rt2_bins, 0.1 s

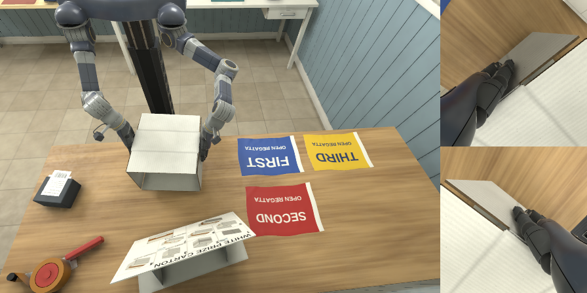R 565 109 997, 12 90 -42, 5 -43 -90, 29, tips 55 104 75, 27 143 97, 4 153 102, -18 145 98, -40 122 86. L 576 266 996, -1 -91 -41, -12 -41 91, 30, tips 56 -104 74, 27 -143 96, 4 -154 101, -18 -145 97, -40 -124 84. Base. Camera 1059 351 1745, -54 6 -84, 6 100 3

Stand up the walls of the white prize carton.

0 128 128 128 128 128 128 188 128 128 128 128 128 128 128 128 128 128 128 128 128 128 128 128 128 128 128 128 128 213 128 128 128 128 128 128 128 129 129 128 128 128 128 128 128 128 128 128
